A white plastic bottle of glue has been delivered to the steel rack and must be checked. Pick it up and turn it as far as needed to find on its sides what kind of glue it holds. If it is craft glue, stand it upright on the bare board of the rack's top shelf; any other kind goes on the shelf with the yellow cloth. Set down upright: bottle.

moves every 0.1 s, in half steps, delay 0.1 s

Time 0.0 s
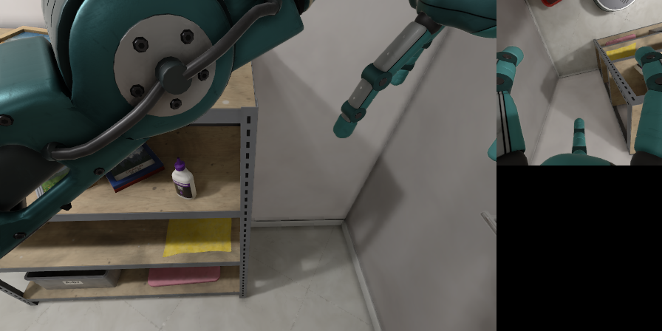C546 R547539310500600500425500566147t500416653i573542653m427542653e485514291

hold
R501508504503500500500t500506500i495497500m505497500
R504520512508500501500t500512500i490494500m510494500
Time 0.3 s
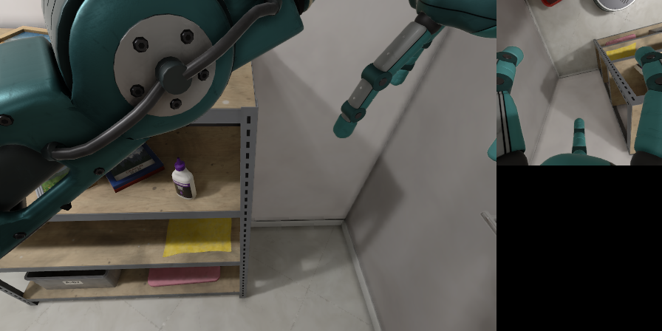C546 R547539311500600500425500566147t500416653i572542653m428542653e485514291

R510542523516500505500t500511500i490494500m510494500
R511562534523500510500t500508500i496498500m504498500
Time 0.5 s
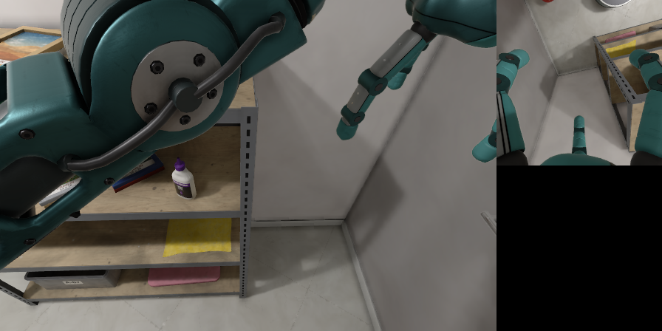C546 R547541312500600504425497566133t500425653i565537653m435537653e487517291

R510580543528502514500t500505502i490494502m510494502
R507588548532504518500t500495500i499499500m501499500
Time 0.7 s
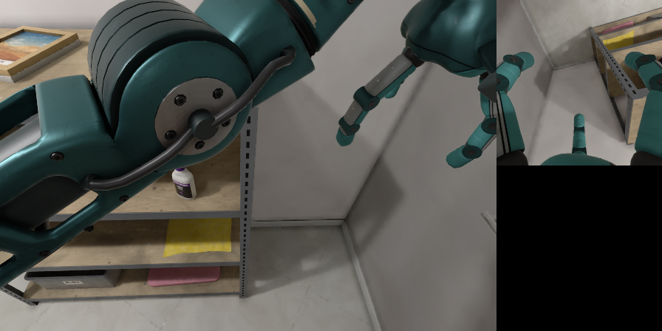C546 R548549316495599513426488566126t500430653i562536653m438536653e489522291

R501588547534508521500t500499499i499499499m501499499
R494584545533510523500t500501499
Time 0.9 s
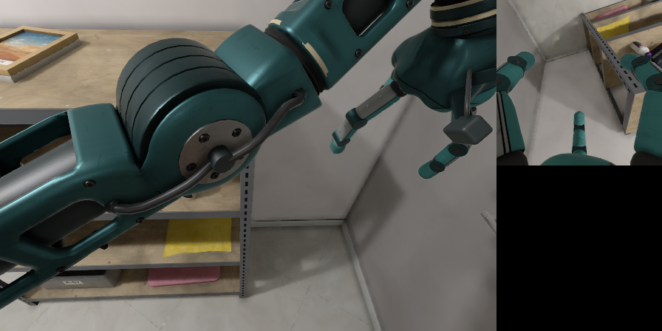C546 R549558322489596524428475565122t500427654i559534654m441534654e491528290

R488580543530512525500t500511501i488493501m512493501
R485576539528512526500t500524500i470483498m530483498
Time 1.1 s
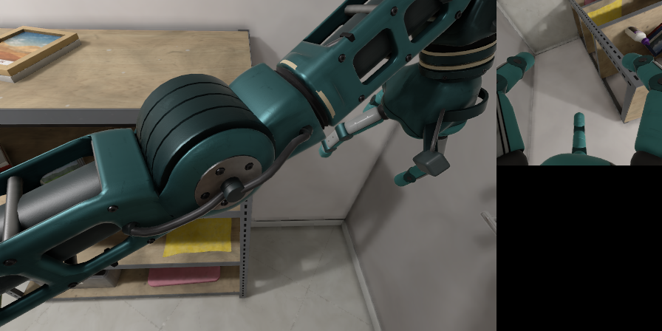C546 R548567327482592536433462564120t500430653i559534653m441534653e493534289

R484574538526514528500t500499499i503502499m497502499
R481572538525514526500
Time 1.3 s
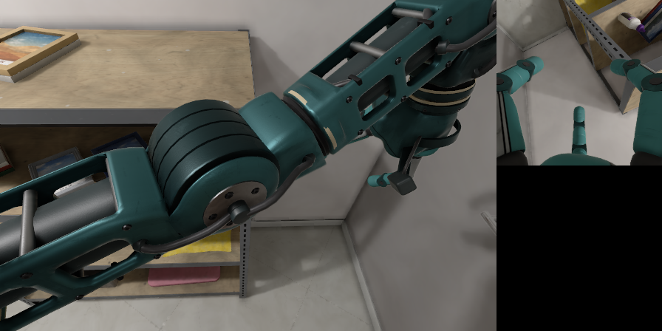C546 R546574331476586545440450563084t500444654i541524653m459524653e495539288

R479570534524514527500
R476572534525516529500i507504499m493504499
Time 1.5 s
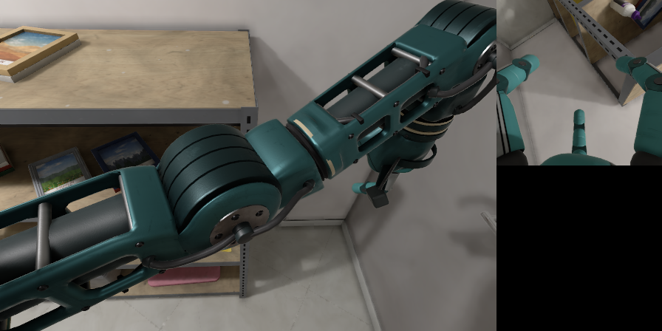C546 R544581336470579554449439561114t500433653i556532653m444532653e496544287

R475570532525516529500
R472568532524516527500
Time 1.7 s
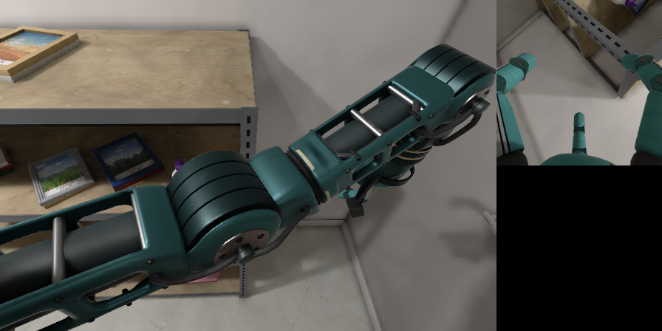C546 R541589339466570562459429558120t500431652i559534652m441534652e496551286

R469566529522516528500
R467566529522518528500
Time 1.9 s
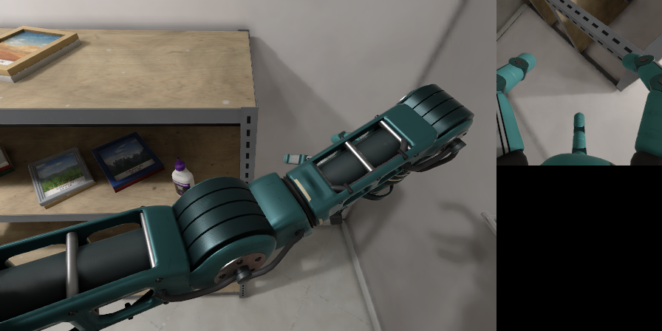C546 R538595343463561570470421553121t500431652i559534652m441534652e496559285

R462562527521518530500
R458562525521518530500
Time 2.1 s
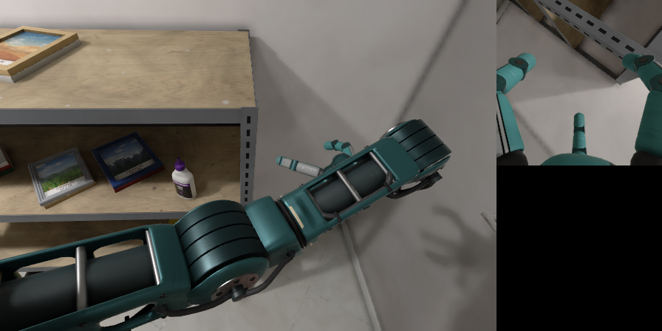C546 R535602346462552577482415549121t500431652i559534652m441534652e495568283

R457558523518520529500
R455558520518520529500
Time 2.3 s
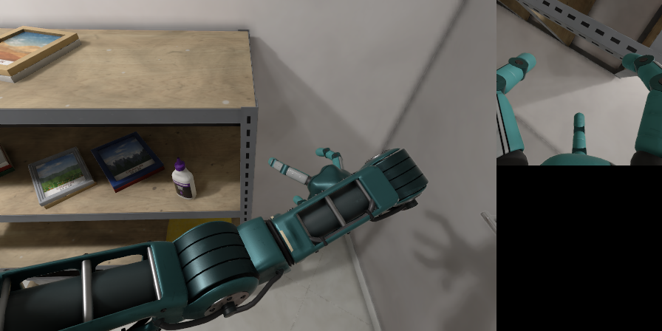C546 R530608349462542582494410543121t500431652i559534652m441534652e493577282

R448554518516520531500
R444554513515520532500
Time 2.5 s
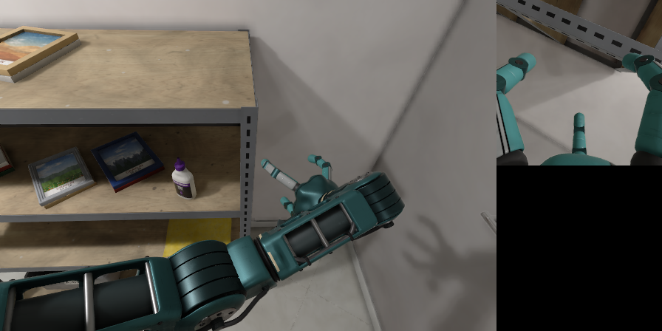C546 R526613351465533587507408538121t500431652i559534652m441534652e489586280

R441550513512522531500
R439550512512522531500
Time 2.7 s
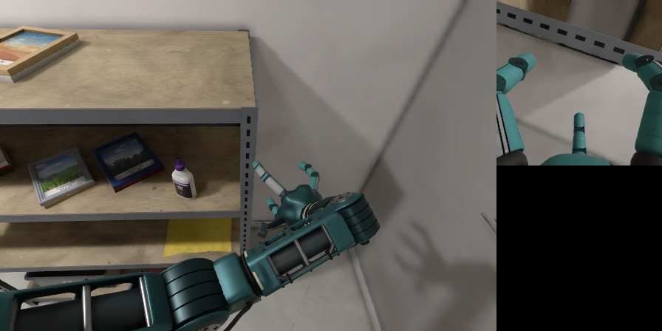C546 R520619353468525591520408533121t500431652i559534652m441534652e484596278

R436548509512522531500
R437546506512522531500
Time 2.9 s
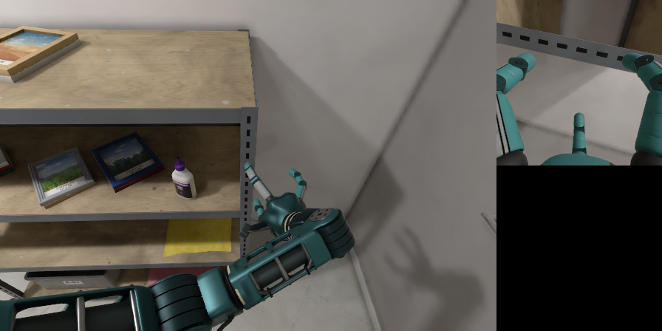C546 R514623354473518595533409527121t500431652i559534652m441534652e478604276

R434542506510522533500
R434540506507522532500
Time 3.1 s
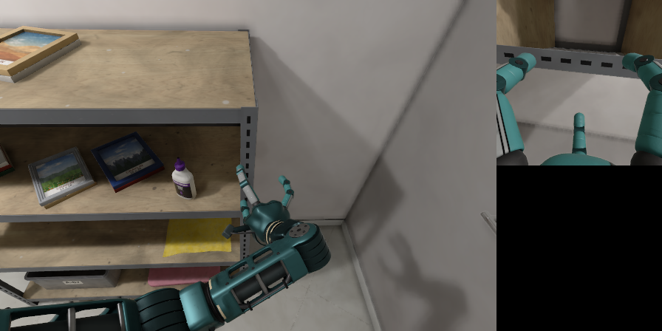C546 R507628355480512597545413520121t500431652i559534652m441534652e470612273

R431540506507522532500
R432538507507522532500
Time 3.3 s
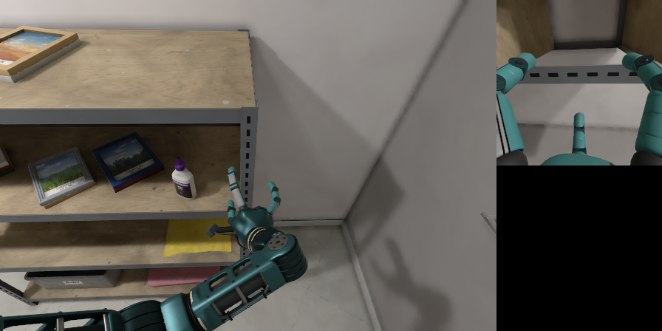C546 R500632356486508599556418514121t500431652i559534652m441534652e462619271

R431536508507522532500
R431536508506522531500
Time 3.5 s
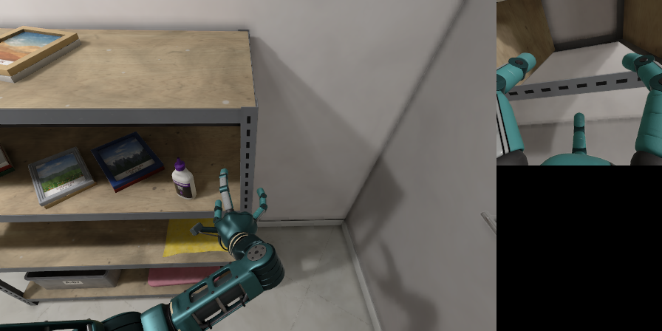C546 R494636356494504600566425507121t500431652i559534652m441534652e454624268

R428536508505522532500
R428534508505522532500
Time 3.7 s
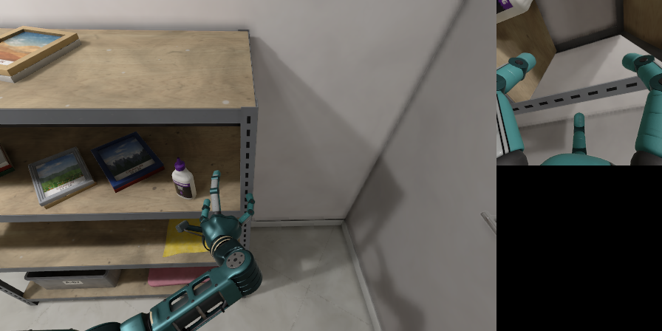C546 R487639357502502600574433500121t500431652i559534652m441534652e445628265

R428532508503522533500
R427530511503520533500
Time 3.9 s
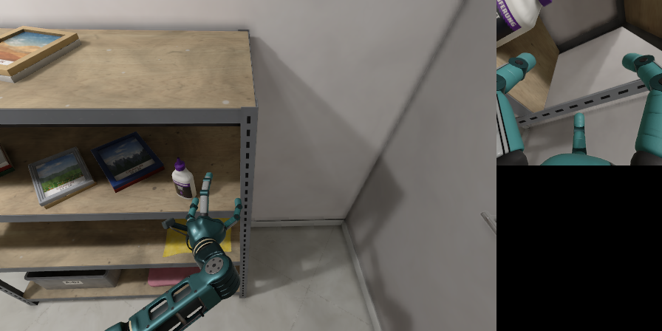C546 R479643358510501600581442493121t500431652i559534652m441534652e437631261

R426530512504520535500
R426528512503520533500
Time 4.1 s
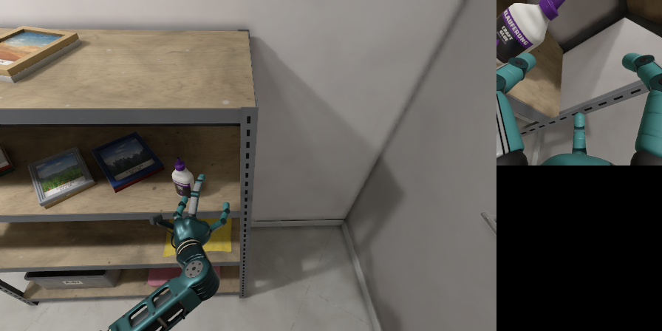C546 R472646360517502599587453486121t500431652i559534652m441534652e430633257

R425528511501520534500
R425526511501520534500
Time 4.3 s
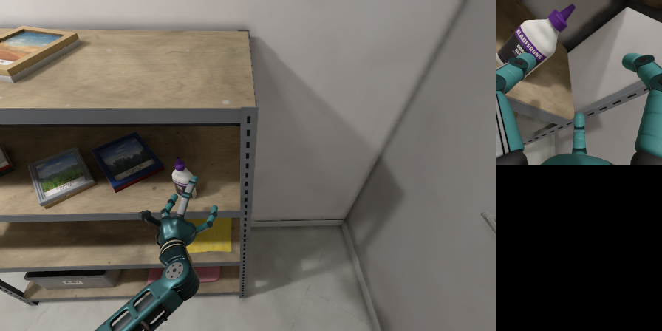C546 R464649361524504597591464479121t500431652i559534652m441534652e424634253

R431526508500518533500
R437524506501516530500
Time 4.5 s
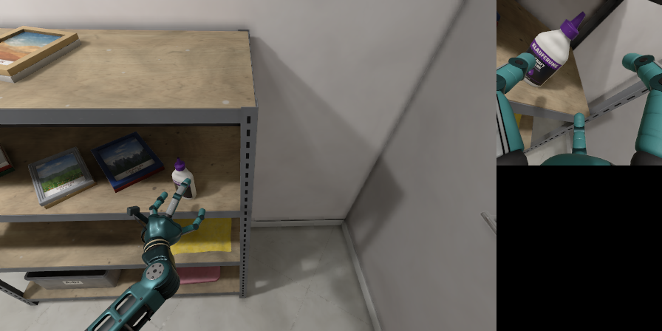C546 R457652362530507595593476472121t500431652i559534652m441534652e420634249

R451518505501512524500
R465512504501508517500
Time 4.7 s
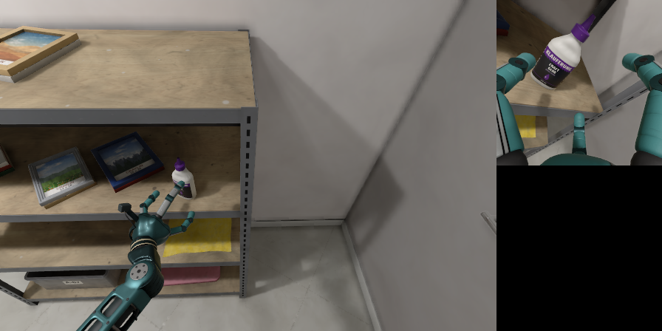C546 R451654362535510593593486467121t500431652i559534652m441534652e418634246

R480506503500504510500
hold
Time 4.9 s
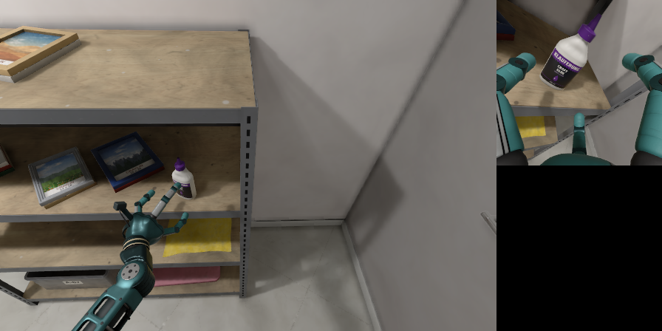C546 R448655363537512592593491464121t500431652i559534652m441534652e417634244

hold
R501500502
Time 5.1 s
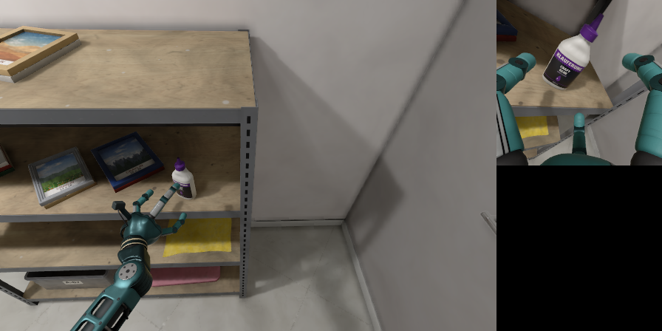C546 R447656363537512592593492464121t500431652i559534652m441534652e417634244

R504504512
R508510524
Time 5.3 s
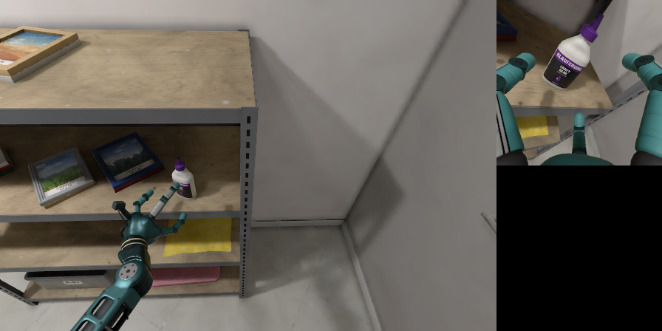C546 R447656363537512592593491464121t500431652i559534652m441534652e417634244

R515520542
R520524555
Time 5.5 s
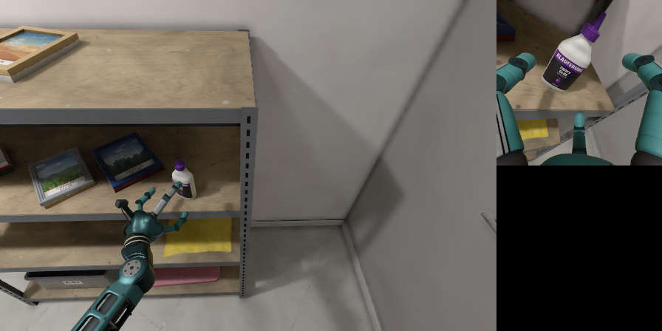C546 R448657366537512592593491464121t500431652i559534652m441534652e418634246

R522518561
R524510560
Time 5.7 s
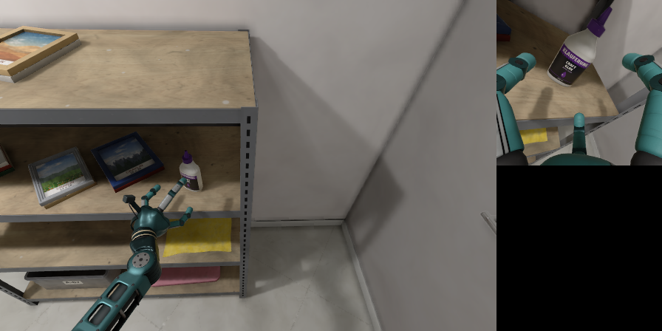C546 R451660372537512592593491464121t500431652i559534652m441534652e421634252

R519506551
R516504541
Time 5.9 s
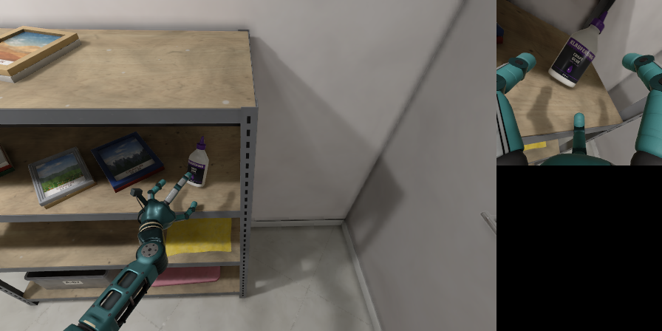C546 R453660378537512592593491464121t500431652i559534652m441534652e424633259

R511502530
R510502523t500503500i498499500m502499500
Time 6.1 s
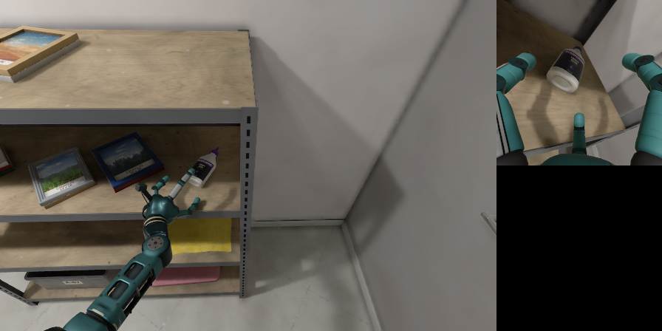C546 R454661382537512592593491464121t500431652i559534652m441534652e425632263

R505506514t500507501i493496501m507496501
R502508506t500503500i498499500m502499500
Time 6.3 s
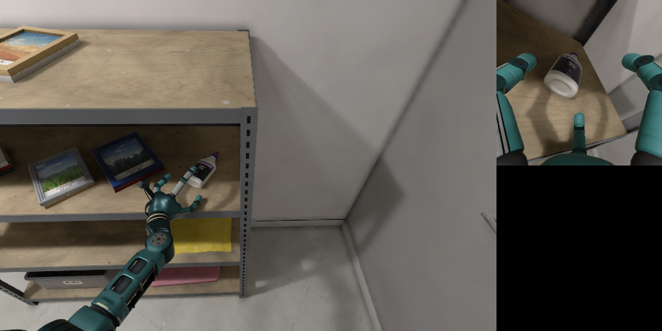C546 R455661384537512592593491464118t500433652i558534652m442534652e427632266

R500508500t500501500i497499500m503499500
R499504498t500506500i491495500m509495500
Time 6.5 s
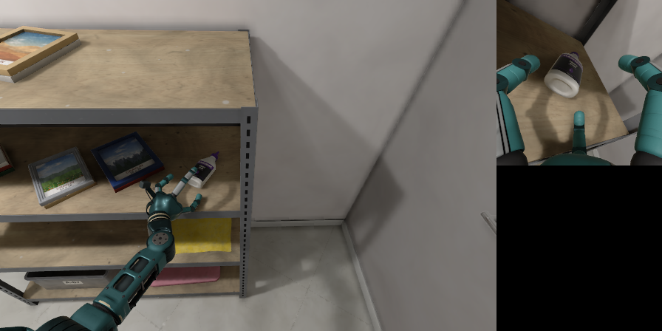C546 R455662385537512592593491464112t500435653i556532653m444532653e427631267

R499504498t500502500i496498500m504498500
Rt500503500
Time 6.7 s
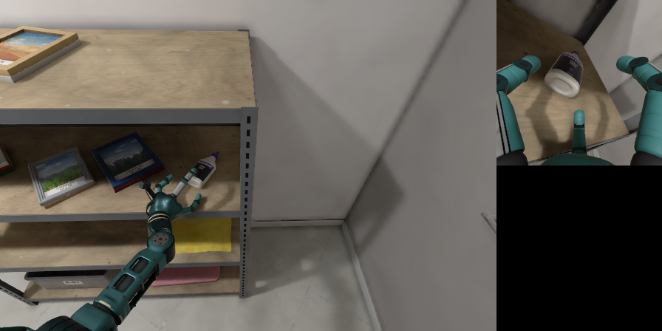C546 R455662384537512592593491464103t500439653i551530653m449530653e427631267

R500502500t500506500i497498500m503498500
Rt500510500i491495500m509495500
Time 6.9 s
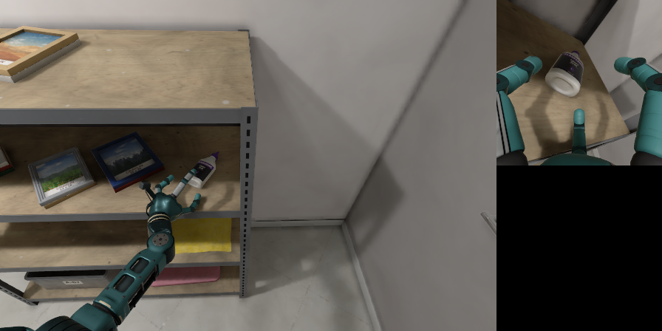C546 R455663384537512592593491464102t500439653i551529653m449529653e427631268

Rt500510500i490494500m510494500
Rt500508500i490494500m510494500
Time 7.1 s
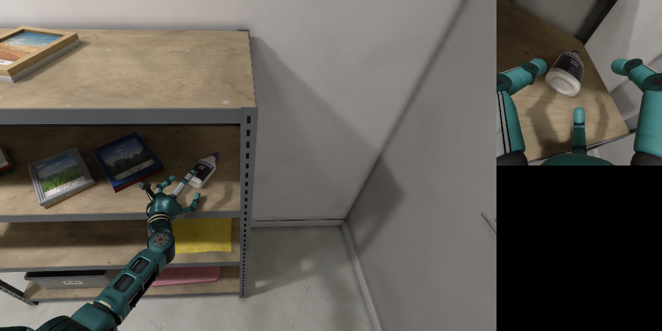C546 R455663384537512592593491464089t500446653i545526653m455526653e427631268

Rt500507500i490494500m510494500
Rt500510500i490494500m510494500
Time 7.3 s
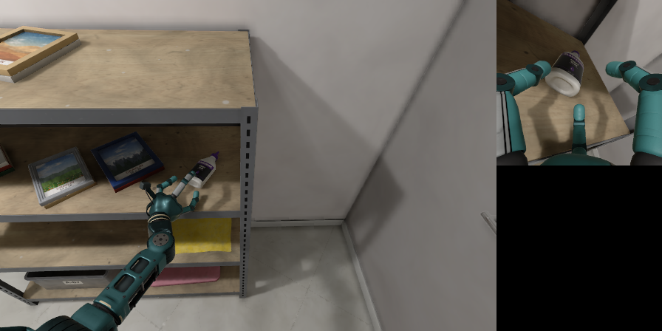C546 R455663384537512592593491464077t500451653i540523653m460523653e427631268

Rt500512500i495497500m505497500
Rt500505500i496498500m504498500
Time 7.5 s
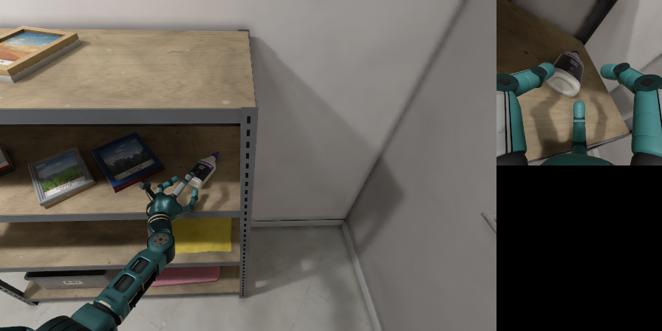C546 R455663384537512592593491464063t500458653i534519653m466519653e427631268

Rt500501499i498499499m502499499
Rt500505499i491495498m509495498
